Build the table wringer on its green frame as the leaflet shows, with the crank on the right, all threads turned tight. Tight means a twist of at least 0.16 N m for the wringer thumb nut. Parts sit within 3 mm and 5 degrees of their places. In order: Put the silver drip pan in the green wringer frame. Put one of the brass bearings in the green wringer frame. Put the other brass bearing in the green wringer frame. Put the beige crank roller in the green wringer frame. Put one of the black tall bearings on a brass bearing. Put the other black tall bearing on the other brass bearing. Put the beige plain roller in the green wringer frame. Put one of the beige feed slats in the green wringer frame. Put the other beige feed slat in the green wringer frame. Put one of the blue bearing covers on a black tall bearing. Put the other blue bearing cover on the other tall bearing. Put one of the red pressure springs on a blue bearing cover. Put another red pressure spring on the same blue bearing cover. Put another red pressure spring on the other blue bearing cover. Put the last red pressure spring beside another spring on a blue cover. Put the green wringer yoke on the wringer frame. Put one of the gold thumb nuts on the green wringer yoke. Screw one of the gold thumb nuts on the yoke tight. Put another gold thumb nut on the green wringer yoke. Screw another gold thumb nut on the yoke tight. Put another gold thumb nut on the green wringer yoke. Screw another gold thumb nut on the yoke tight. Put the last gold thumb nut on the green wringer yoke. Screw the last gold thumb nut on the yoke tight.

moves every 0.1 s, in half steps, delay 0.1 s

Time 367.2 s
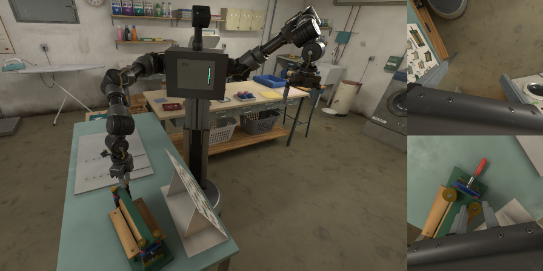C531 R419667413500600500502500600031e404570467 L608581459500600500600500495110e620502520

R500500500500370500500e502500499 Le500500500
R500500500499368498500e500502500
R500498500499370498500e500502500
R499502502500370500500e502500499
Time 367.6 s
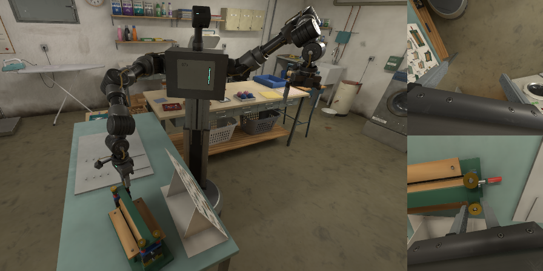C531 R419667413500600501431500573031e404570466 L608581459500600500600500495110e620502520

R500500500498370501500e499496502
R500500500498368499500e496498499
R500500500499370498500e498502501
R500500500500368500500e502504499
